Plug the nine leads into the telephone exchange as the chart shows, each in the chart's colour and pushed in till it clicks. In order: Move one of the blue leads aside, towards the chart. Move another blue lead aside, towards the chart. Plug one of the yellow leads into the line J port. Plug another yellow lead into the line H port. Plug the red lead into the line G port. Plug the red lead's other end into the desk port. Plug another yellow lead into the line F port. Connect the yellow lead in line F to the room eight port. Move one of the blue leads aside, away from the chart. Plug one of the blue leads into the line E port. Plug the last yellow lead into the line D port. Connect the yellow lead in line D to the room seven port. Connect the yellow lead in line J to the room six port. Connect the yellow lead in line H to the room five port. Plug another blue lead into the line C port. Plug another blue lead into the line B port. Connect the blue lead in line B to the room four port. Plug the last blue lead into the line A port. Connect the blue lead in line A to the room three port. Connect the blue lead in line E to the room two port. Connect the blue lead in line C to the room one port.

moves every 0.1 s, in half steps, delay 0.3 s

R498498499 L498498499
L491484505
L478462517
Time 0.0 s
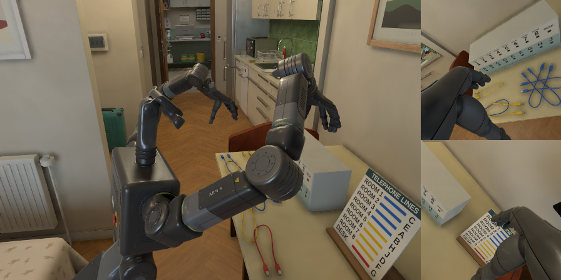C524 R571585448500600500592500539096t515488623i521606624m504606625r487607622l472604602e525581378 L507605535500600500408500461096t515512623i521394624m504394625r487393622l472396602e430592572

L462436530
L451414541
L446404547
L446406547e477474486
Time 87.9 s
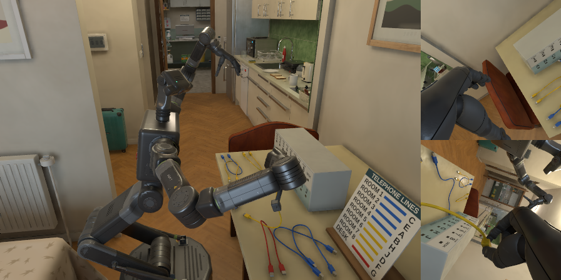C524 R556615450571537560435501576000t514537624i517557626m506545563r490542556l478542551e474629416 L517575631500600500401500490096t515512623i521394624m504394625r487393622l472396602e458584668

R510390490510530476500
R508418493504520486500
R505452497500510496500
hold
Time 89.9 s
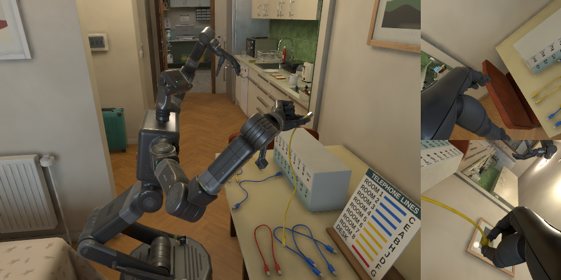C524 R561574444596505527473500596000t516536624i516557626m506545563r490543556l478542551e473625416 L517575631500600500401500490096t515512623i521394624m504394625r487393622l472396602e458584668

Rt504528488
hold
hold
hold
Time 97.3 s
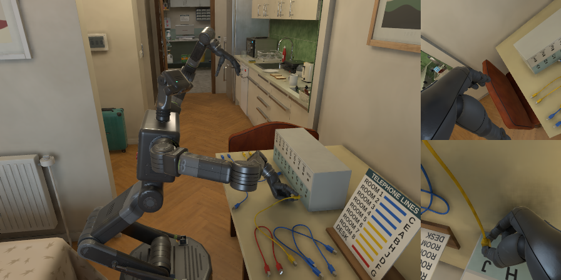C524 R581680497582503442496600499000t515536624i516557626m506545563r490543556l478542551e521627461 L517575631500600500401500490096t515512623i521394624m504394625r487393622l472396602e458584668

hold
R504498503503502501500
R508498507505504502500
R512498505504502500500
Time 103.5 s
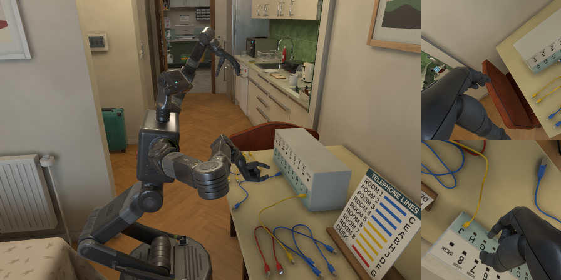C524 R549652501599511512490599490014t516527625i515567626m506544574r490540566l478539560e492614427 L517575631500600500401500490096t515512623i521394624m504394625r487393622l472396602e458585668

B527528445
B530530439
B528528443
B523523454
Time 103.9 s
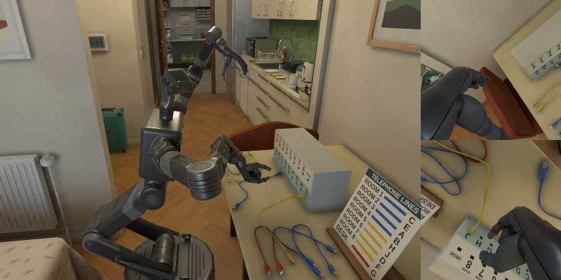C524 R550652496599511503489599492014t516527625i515567626m506544574r490540566l478539560e487614428 L530575629500600500400500499096t515512623i521394624m504394625r487393622l472396602e471585671

B514514470
B505505488
hold
hold
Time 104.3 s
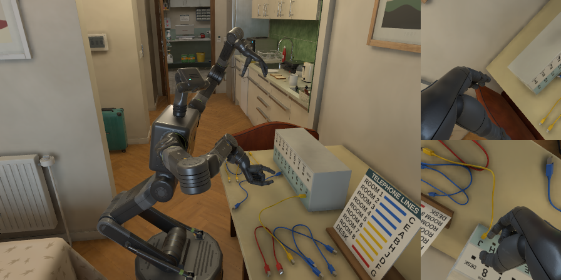C524 R552652491598512487487599493014t516527625i515567626m506544574r490540566l478539560e478614432 L554576625499600500401499515096t515512623i521394624m504394625r487393622l472396602e503585675

hold
hold
hold
hold
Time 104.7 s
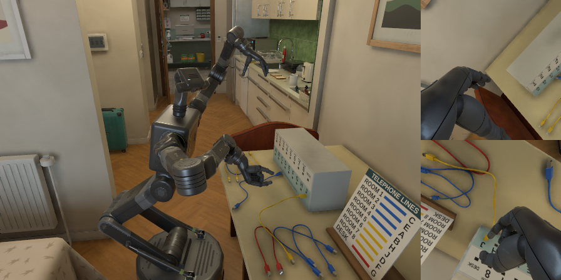C524 R550652489598511487488599494014t516527625i515567626m506544574r490540566l478539560e476614432 L552575623500600500401500516096t515512623i521394624m504394625r487393622l472396602e506584674

hold
R497498497501502499500
R496500490507512499500 L497498500
R495502480514524498500
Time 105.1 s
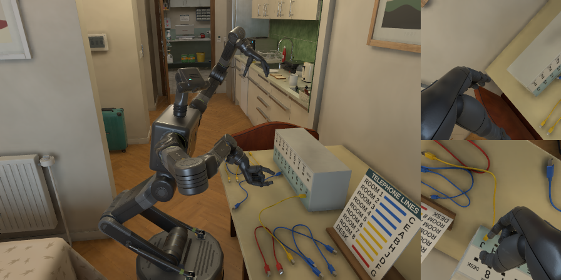C524 R551652490598512487487599493014t516527625i515567626m506544574r490540566l478539560e476614432 L554575624500600500401500516096t515512623i521394624m504394625r487393622l472396602e506585674

R495504469523538498500
R496504460527550497500
R496502457528554495500
R494502456529556492500
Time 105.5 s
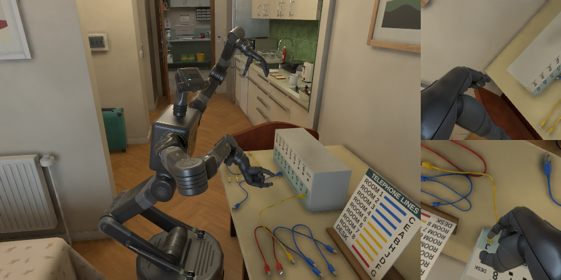C524 R550653485595512471489599506014t516527625i515567626m506544574r490540566l478539560e477615432 L554575624500600500401500516096t515512623i521394624m504394625r487393622l472396602e506585674

R496500455527554491500
R496500455526554489500e500498500
R496500455526556489500
R496498455526556487500
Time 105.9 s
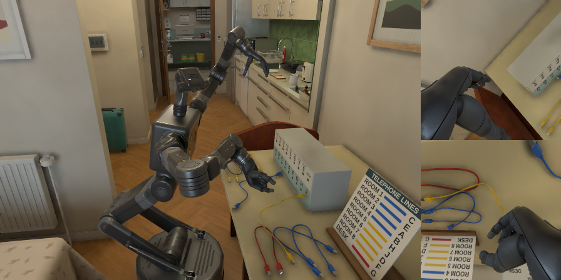C524 R549654475580517442498597526014t516527625i515567626m506544574r490540566l478539560e478616433 L554575624500600500401500516096t515512623i521394624m504394625r487393622l472396602e506585674

R496498455523556487500
R496496455522556485500
R496498455520554484500
R496498452520556484500
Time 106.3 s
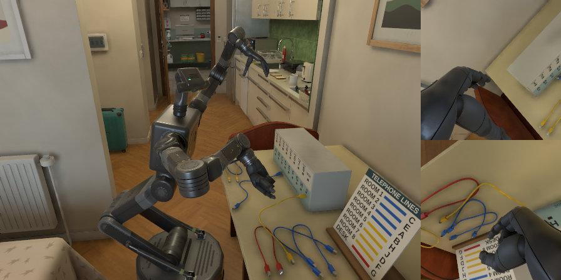C524 R548654464552525419521589540014t516527625i515567626m506544574r490540566l478539560e478616432 L554575624500600500401500516096t515512623i521394624m504394625r487393622l472396602e506585674

R496496452519556482500
R496496452518556481500e496500498
R494498450515556481500e492496497
R494498450515556481500e492500497
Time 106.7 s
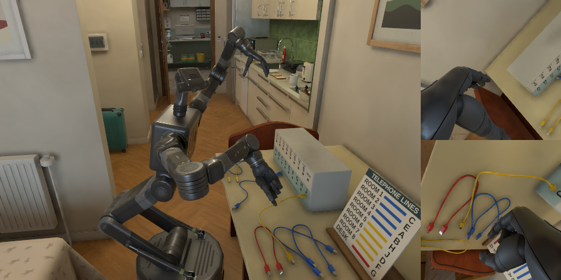C524 R546655454519534408548579539014t516527625i515567626m506544574r490540566l478539560e477618432 L554575623500600500401500516096t515512623i521394624m504394625r487393622l472396602e506585675

R494498450513556479500
R494502450512556478500
R494504450509554478500
R493502449508556476500
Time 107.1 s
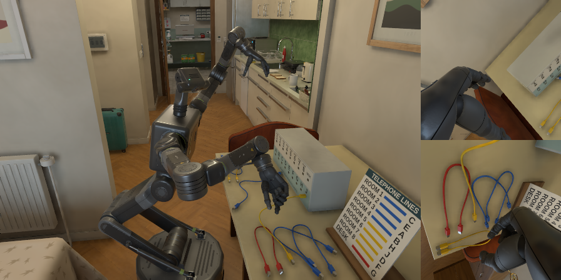C524 R544655443486545412572566522014t516527625i515567626m506544574r490540566l478539560e476618431 L554575623500600500401500516096t515512623i521394624m504394625r487393622l472396602e506584674

R493504449508556476500
R493504449505556476500
R490506449504554477500
R490510449502554476500
